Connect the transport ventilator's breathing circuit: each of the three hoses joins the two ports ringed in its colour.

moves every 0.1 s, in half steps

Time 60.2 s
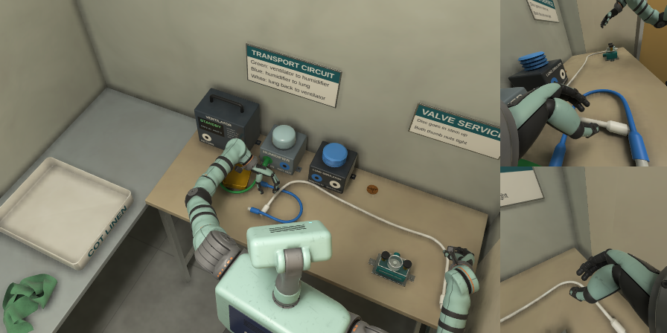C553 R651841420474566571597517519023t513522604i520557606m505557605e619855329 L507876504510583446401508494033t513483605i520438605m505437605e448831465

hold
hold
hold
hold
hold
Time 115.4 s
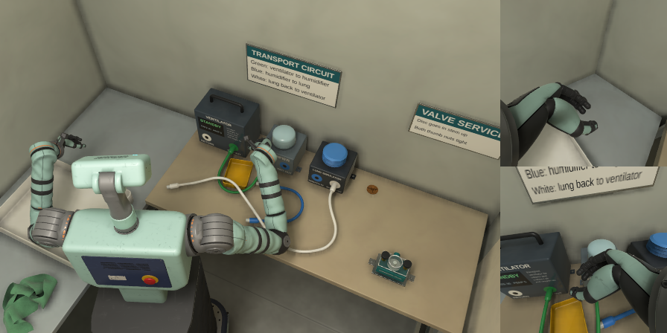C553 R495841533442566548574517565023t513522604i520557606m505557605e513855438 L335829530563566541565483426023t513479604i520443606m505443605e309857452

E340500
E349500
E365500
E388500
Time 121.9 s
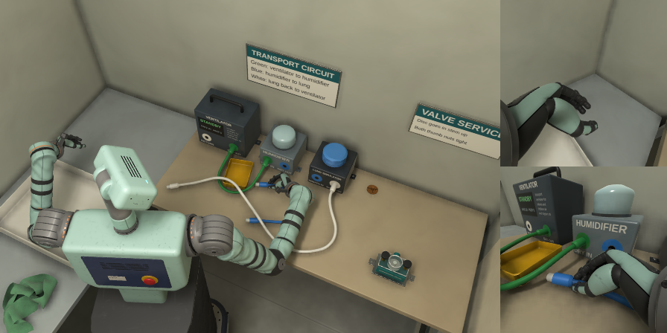C553 R512888521432570519520493598006t513529605i520546605m506550606e509862423 L334829530563566541565483426023t513479604i520443606m505443605e309857452

hold
R501498498500500500500
hold
hold
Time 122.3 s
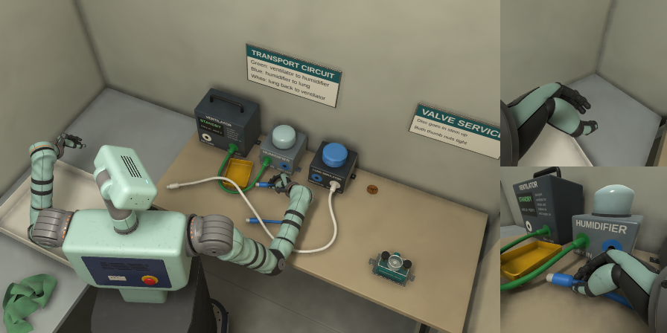C553 R512888521432570519520493598006t513529605i520546605m506550606e509862423 L334829530563566541565483426023t513479604i520443606m505443605e309857452

hold
hold
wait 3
Ri499494498
R499500497t501510496i500498499m499494497
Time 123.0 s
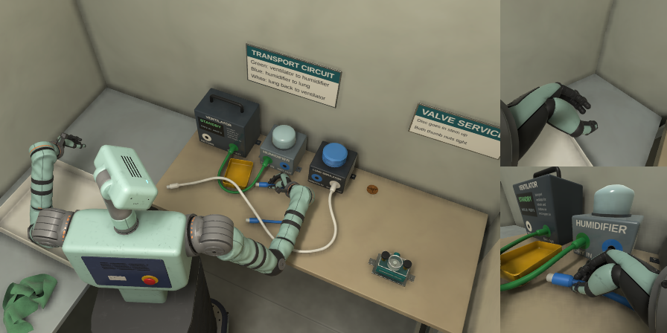C553 R512888521432570519520493598006t513529605i520546605m506550606e509862423 L334829530563566541565483426023t513479604i520443606m505443605e309857452

R499502497t500499498i500506499m500502498
Rt500493499i500510500m500507499
Rt500492499i500511500m500507499
Ri500509501m500507500
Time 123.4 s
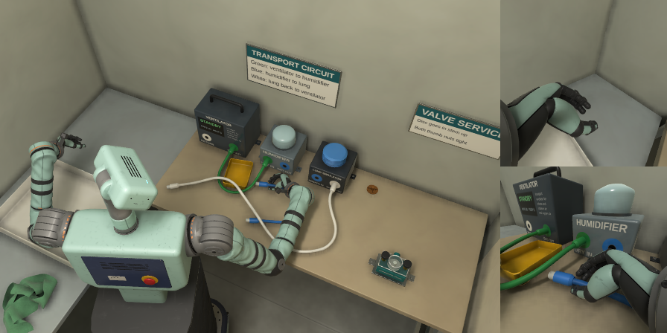C553 R512888520432570519520493598019t513523604i520556605m506555604e509862423 L334829530563566541565483426023t513479604i520443606m505443605e309857452

Ri500503500m499506500
Rt500499500m499505501
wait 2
Rm500503502
hold
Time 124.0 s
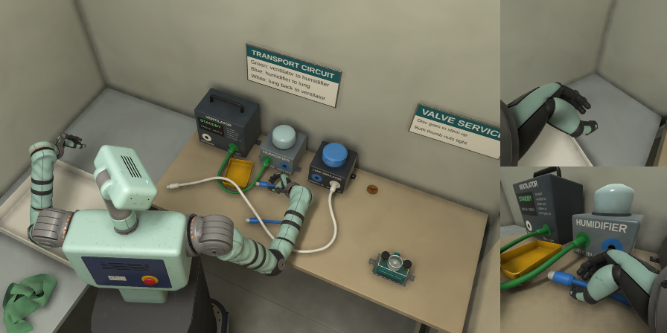C553 R512888520432570519520493598024t513521604i520557605m505558604e509862423 L334829530563566541565483426023t513479604i520443606m505443605e309857452

R501498498499500497500
R498498499498500492500
R497498498496500484500m500502501
R497500498495502481500
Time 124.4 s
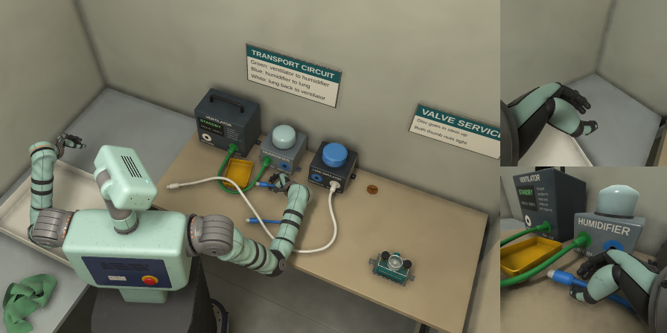C553 R512888520437575518520493598024t513521604i520557605m505559605e509862422 L335829530563566541565483426023t513479604i520443606m505443605e309857452

R498500499497502482500m500501501
R498500499497500489500
Rm499500501
hold
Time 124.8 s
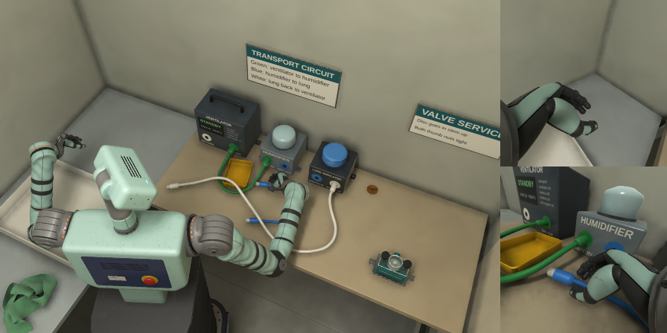C553 R511888521443580517520493598024t513521604i520557605m506558605e510862421 L334829530563566541565483426023t513479604i520443606m505443605e309857452

Rt500502500i500498500m499497500
Rt500504500i500496500m500495500
Rm500494500
Rt500503500i500496500
Rt500503500i500496500m499494499
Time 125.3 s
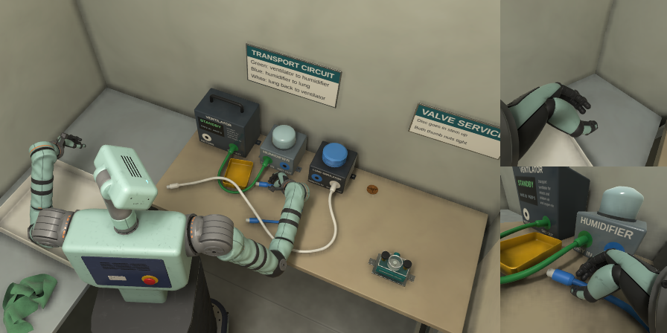C553 R511888521443580518520493598017t513525604i520554605m506555606e510862421 L334829530563566541565483426023t513479604i520443606m505443605e309857452

Ri500496500m499494499
Rt500503500i500496500m499494499
Rt500503500i500495500m500495500
Rt500503500i500495500m500495500
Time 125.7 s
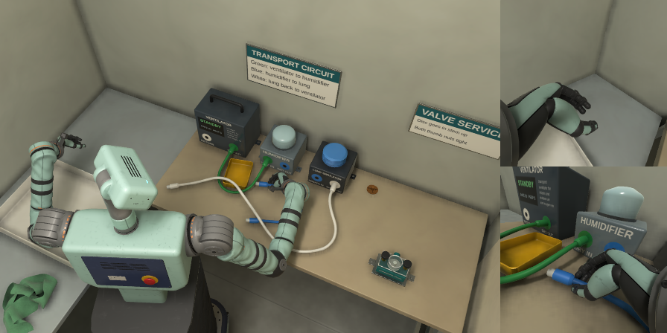C553 R511888521443580518520493598010t513527604i520549605m506551605e510862421 L334829530563566541565483426023t513479604i520443606m505443605e309857452

Rt500504500i500498500m500495500
Ri500501500m499494500
Rt500506500
Rt500501499m499493499
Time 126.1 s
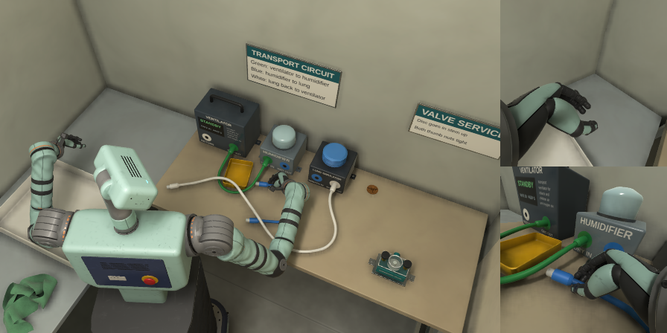C553 R512888521443580518520493598009t513527605i520549606m506549606e510861421 L334829530563566541565483426023t513479604i520443606m505443605e309857452

Rm500492499
Rt500508498i499496499m500495498
Rt501515496i499494498m499494496
Rt501520494i499492497m499493495
